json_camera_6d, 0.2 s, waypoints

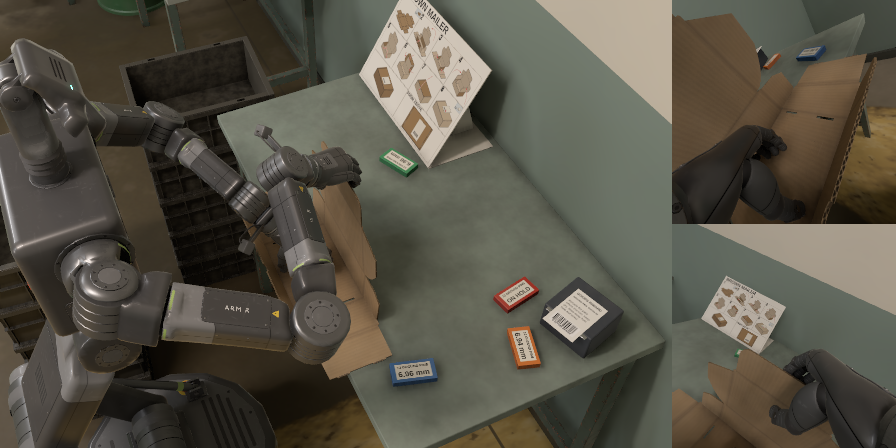R -9 -93 1586, 5 35 93, 83 -54 16, 35, tips 15 24 124, 21 77 126, 4 72 126, -12 71 122, -27 74 109. L -74 108 1758, 5 66 75, -97 -13 18, 74, tips 14 -1 124, 21 -89 125, 4 -90 124, -12 -91 122, -27 -91 108. Base. Camera 1415, -3 -65 -76
{"right": {"position": [-0.009, -0.093, 1.586], "rotation": [-0.559, -0.765, 0.318, 0.828, -0.538, 0.162], "gripper": 0.035, "thumb": [0.015, 0.024, 0.124], "index": [0.021, 0.077, 0.126], "middle": [0.004, 0.072, 0.126], "ring": [-0.012, 0.071, 0.122], "little": [-0.027, 0.074, 0.109]}, "left": {"position": [-0.074, 0.108, 1.758], "rotation": [-0.221, 0.739, -0.636, -0.974, -0.132, 0.184], "gripper": 0.074, "thumb": [0.014, -0.001, 0.124], "index": [0.021, -0.089, 0.125], "middle": [0.004, -0.090, 0.124], "ring": [-0.012, -0.091, 0.122], "little": [-0.027, -0.091, 0.108]}, "base": [0.000, 0.000, 0.000]}

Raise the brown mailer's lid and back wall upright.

{"right": {"position": [-0.007, -0.095, 1.587], "rotation": [-0.559, -0.766, 0.318, 0.828, -0.537, 0.162], "gripper": 0.032, "thumb": [0.015, 0.028, 0.125], "index": [0.021, 0.077, 0.126], "middle": [0.004, 0.073, 0.125], "ring": [-0.012, 0.066, 0.122], "little": [-0.027, 0.070, 0.109]}, "left": {"position": [-0.076, 0.113, 1.768], "rotation": [-0.214, 0.742, -0.635, -0.976, -0.135, 0.172], "gripper": 0.071, "thumb": [0.015, -0.005, 0.125], "index": [0.021, -0.089, 0.125], "middle": [0.004, -0.090, 0.125], "ring": [-0.012, -0.092, 0.122], "little": [-0.028, -0.092, 0.108]}, "base": [0.000, 0.000, 0.000]}
